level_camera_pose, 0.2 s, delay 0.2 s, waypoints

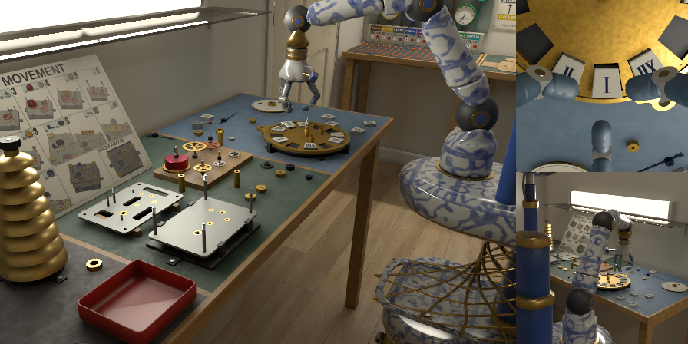R 112 409 1333, 0 100 -1, -100 0 4, 42, tips 0 -29 133, 25 14 132, -25 14 133. Base. Camera 1269, 1 41 91, 100 -2 0
R528602583500600499400500504042t500500500i500500500m500500500 B500500500

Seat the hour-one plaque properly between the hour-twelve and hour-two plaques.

R526611586500600500400500500041t500501500i499500500
